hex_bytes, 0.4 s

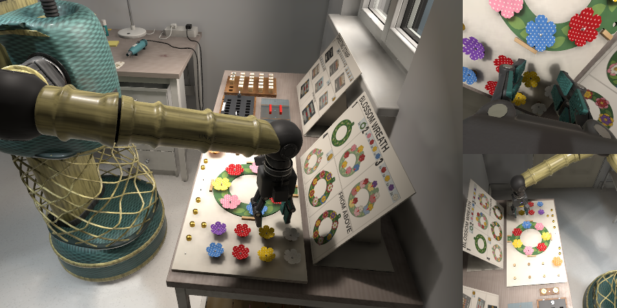R 105 619 549, -1 100 0, 99 1 16, 61. Camera 694, 0 61 79, 100 0 0

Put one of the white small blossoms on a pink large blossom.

4998FD81380D806ADC751
